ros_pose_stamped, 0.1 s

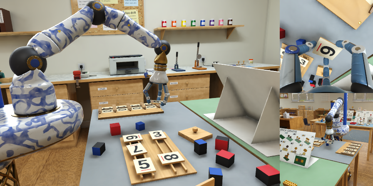R 568 -65 858, -12 5 -99, 91 -40 -13, 59, tips 0 -38 146, 33 18 146, -33 18 146. Base. Camera -24 -777 1118, 56 80 -23, 81 -58 -4
pose: {position: {x: 0.5677, y: -0.0652, z: 0.8583}, orientation: {x: -0.835, y: -0.546, z: 0.039, w: 0.054}}
gripper: {position: 0.0592}
thumb: {thumb_x: 0.0000, thumb_y: -0.0379, thumb_z: 0.1460}
index: {index_x: 0.0327, index_y: 0.0184, index_z: 0.1462}
middle: {middle_x: -0.0327, middle_y: 0.0180, middle_z: 0.1462}
base: {forward: 0.0000, left: 0.0000, turn_left: 0.000}

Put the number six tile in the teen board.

pose: {position: {x: 0.5936, y: -0.0124, z: 0.8529}, orientation: {x: -0.838, y: -0.544, z: 0.020, w: 0.034}}
gripper: {position: 0.0448}
thumb: {thumb_x: 0.0000, thumb_y: -0.0319, thumb_z: 0.1449}
index: {index_x: 0.0227, index_y: 0.0133, index_z: 0.1435}
middle: {middle_x: -0.0234, middle_y: 0.0136, middle_z: 0.1436}
base: {forward: 0.0000, left: 0.0001, turn_left: 0.000}
